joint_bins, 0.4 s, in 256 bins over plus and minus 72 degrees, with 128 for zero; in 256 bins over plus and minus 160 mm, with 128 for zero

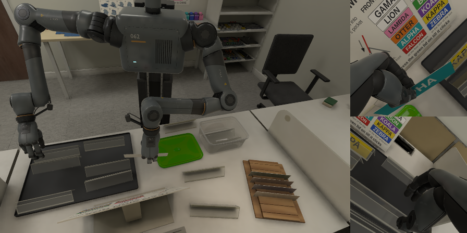R joints -42 93 -9 113 62 0 13, 389 -473 106, 9 4 -100, 96 28 9, 43, tips 17 17 123, 26 76 124, 6 76 124, -13 40 66. L joints 32 30 -64 117 25 -94 83, 423 -12 138, -34 -8 -94, -94 -8 34, 0, tips 17 -38 124, 24 -51 125, 6 -53 123, -13 -52 121. Torso joints 729. Base. Camera 905 51 814, -73 7 -68, 3 100 7

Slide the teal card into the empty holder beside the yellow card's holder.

128 128 128 128 128 128 128 113 128 128 128 128 128 128 128 128 128 128 128 128 141 99 122 96 132 129 136 0 128 128 128 128 128 128 128 128 128 128 128 128 128 128 128 128
